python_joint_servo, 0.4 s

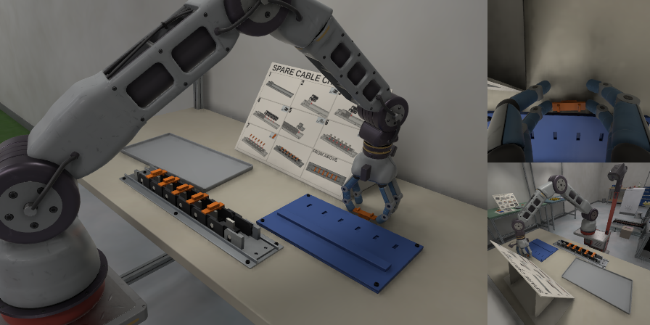R joints 19 47 83 4 44 64, 939 -215 858, 12 1 -99, 6 -100 0, 54, tips 18 -35 146, 18 35 147, -18 35 147, -18 -36 147. Torso joints 378. Base. Camera 154 -574 1341, 64 64 -42, 71 -70 3
arm.servo_j([0.340, 0.822, 1.444, 0.071, 0.764, 1.125])
arm.gripper.move(0.054)
arm.move_thumb(0.018, -0.035, 0.146)
arm.move_index(0.018, 0.035, 0.147)
arm.move_middle(-0.018, 0.035, 0.147)
arm.move_ring(-0.018, -0.036, 0.147)
torso.move(0.378)
base.move(0.000, 0.000, 0.000)

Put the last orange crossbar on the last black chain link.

arm.servo_j([0.340, 0.818, 1.444, 0.070, 0.768, 1.125])
arm.gripper.move(0.050)
arm.move_thumb(0.018, -0.034, 0.147)
arm.move_index(0.018, 0.034, 0.146)
arm.move_middle(-0.018, 0.033, 0.146)
arm.move_ring(-0.018, -0.033, 0.146)
